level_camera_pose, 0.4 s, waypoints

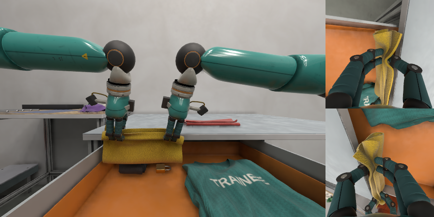R 21 112 348, -20 91 35, -1 36 -93, 4, tips 0 -24 145, 12 -4 144, -12 -3 145. L -143 109 346, -18 92 36, 1 -36 93, 3, tips 0 22 144, 12 1 144, -12 2 144. Base. Head 0 3. Camera 275, 0 5 100, 100 0 0
R505528337480591535499536407004t500500500i500500500m500500500 L464527337482592536501464593003t500500500i500500500m500500500 B500500500 E500500

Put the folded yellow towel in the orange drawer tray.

R506545333481591537498538407000t500525490i500484491m500483489 L464545333481591537500462593000t500476489i500515491m500515492
